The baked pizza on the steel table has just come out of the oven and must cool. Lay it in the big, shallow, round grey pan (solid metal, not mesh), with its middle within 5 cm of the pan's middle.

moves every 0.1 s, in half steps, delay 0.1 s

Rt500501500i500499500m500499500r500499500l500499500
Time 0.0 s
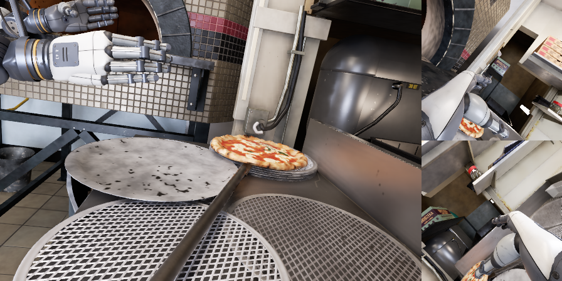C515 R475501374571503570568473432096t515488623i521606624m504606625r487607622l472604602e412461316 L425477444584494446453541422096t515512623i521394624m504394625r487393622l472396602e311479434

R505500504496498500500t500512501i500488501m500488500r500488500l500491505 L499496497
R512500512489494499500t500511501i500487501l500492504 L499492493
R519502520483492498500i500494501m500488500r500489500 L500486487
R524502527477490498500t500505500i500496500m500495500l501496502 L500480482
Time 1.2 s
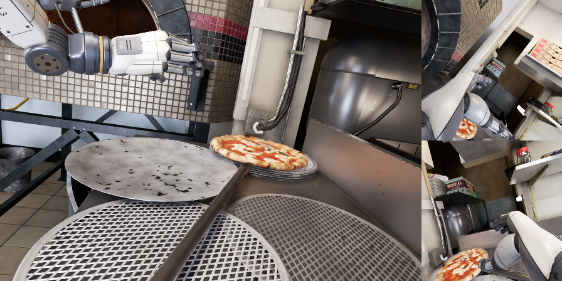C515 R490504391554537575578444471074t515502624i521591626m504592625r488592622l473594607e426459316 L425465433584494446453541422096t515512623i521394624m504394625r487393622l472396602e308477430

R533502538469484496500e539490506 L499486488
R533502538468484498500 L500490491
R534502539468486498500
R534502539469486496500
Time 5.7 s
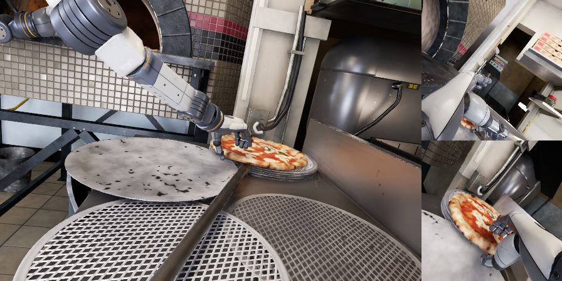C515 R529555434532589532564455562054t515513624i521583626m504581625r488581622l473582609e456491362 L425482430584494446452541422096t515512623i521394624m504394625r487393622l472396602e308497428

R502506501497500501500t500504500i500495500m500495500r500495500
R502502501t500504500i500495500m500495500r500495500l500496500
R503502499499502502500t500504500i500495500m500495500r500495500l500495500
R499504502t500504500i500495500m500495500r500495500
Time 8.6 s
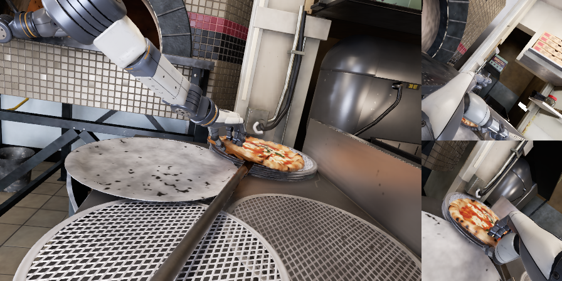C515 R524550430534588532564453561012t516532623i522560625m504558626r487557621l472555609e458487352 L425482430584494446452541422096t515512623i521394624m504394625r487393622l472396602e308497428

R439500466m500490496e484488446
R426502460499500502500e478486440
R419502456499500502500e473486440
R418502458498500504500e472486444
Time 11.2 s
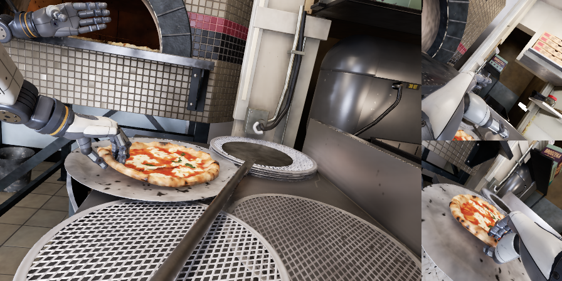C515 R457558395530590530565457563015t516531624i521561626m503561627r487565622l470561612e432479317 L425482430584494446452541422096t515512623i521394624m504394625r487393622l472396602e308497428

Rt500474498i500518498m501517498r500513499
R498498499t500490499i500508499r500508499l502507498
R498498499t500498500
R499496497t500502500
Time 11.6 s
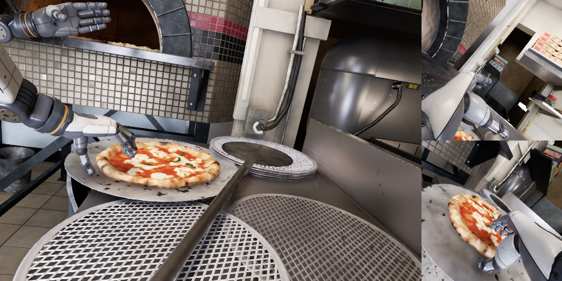C515 R457558394530591530565458563073t515501624i521589625m504589625r487588622l472588610e432478316 L425482430584494446452541422096t515512623i521394624m504394625r487393622l472396602e308497428

R499490497t500502500
R499484497i500499500l500501500
R498472495t500501500
R500460487500502500500
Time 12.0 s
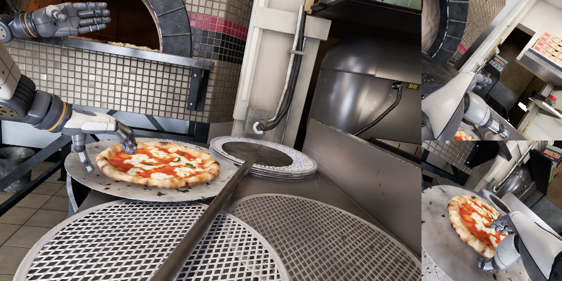C515 R457556394530591530565458563071t515503624i521590625m504590625r487590621l472591608e432476316 L425482430584494446452541422096t515512623i521394624m504394625r487393622l472396602e308497429

R506446470
R514438453e559420484
R518442449498500499500e585412504
R519452451e594418526
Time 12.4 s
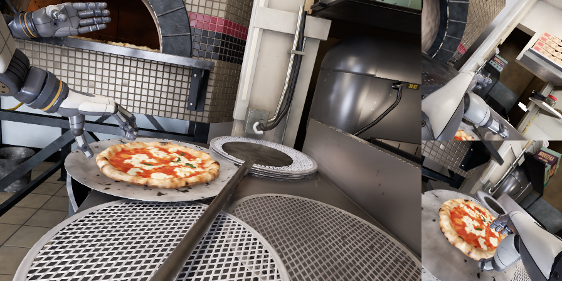C515 R458545388530591529566458562070t515504624i521589625m504590625r487590621l473591609e440464312 L425482430584494446452541422096t515512623i521394624m504394625r487393622l472396602e308497429

R518462458e583432536
R515470465e564450538
R509482478500502500500
hold
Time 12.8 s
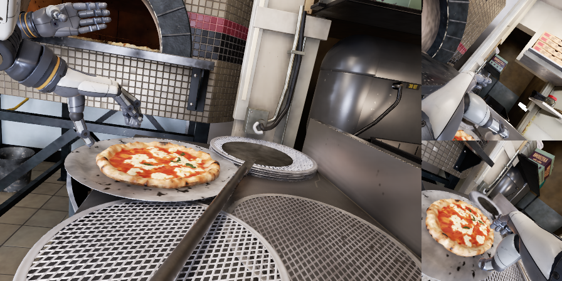C515 R461536379530591529565458563070t515504624i521589625m504590625r487590621l473591609e458449319 L425482430584494446452541422096t515512623i521394624m504394625r487393622l472396602e308497428

hold
hold
hold
hold
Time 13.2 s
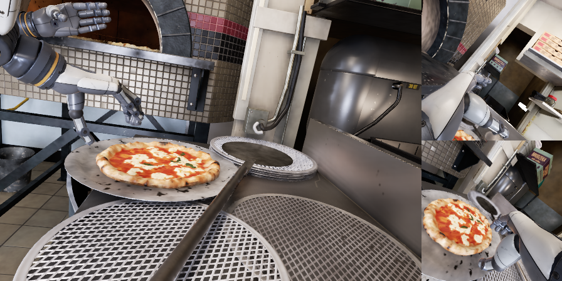C515 R462535378531591529566458562070t515504624i521589625m504590625r487590621l473591609e459448320 L425482430584494446452541422096t515512623i521394624m504394625r487393622l472396602e308497428

hold
hold
hold
hold
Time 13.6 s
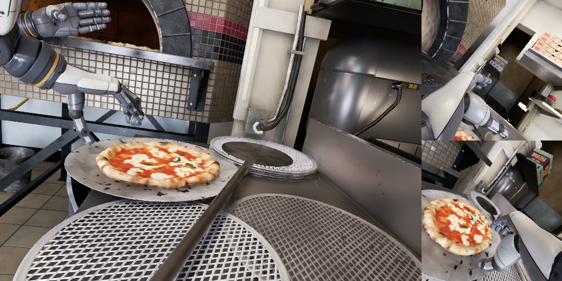C515 R462535378531591529566458562070t515504624i521589625m504590625r487590621l473591609e459448320 L425482430584494446452541422096t515512623i521394624m504394625r487393622l472396602e308497428

hold
hold
hold
hold
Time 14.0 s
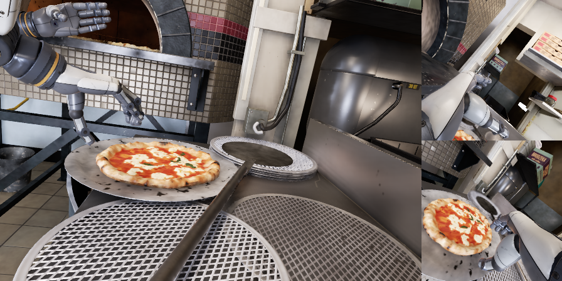C515 R462535378531591529566458562070t515504624i521589625m504590625r487590621l473591609e459448320 L425482430584494446452541422096t515512623i521394624m504394625r487393622l472396602e308497428

done
